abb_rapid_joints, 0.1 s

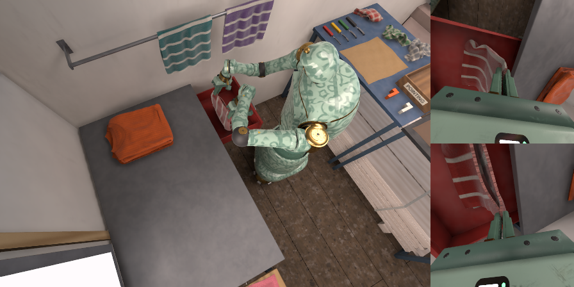R joints 49 16 -27 104 81 -130 -39, 571 -127 858, 34 23 -91, 76 51 41, 5. L joints 102 9 -102 107 107 -116 82, 467 29 859, 34 23 -91, 76 50 41, 6. Torso joints 241. Base. Camera 487 663 1996, 4 -37 -93, -99 -12 1
T_ROB_R: MoveAbsJ [49.3,15.8,-27.4,104.0,81.4,-129.7,-39.0], vmax, fine, tool0;
T_ROB_R: g_MoveTo 5.0;
T_ROB_L: MoveAbsJ [101.9,9.4,-102.4,107.3,107.1,-116.2,81.7], vmax, fine, tool0;
T_ROB_L: g_MoveTo 5.6;
Set_torso [240.8];
Set_base [0.0,0.0,0.0];

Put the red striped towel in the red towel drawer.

T_ROB_R: MoveAbsJ [51.0,13.5,-29.0,97.7,78.5,-127.9,-41.6], vmax, fine, tool0;
T_ROB_R: g_MoveTo 3.6;
T_ROB_L: MoveAbsJ [98.4,12.1,-101.0,105.1,103.8,-113.8,76.0], vmax, fine, tool0;
T_ROB_L: g_MoveTo 3.7;
Set_base [0.0,0.1,0.0];
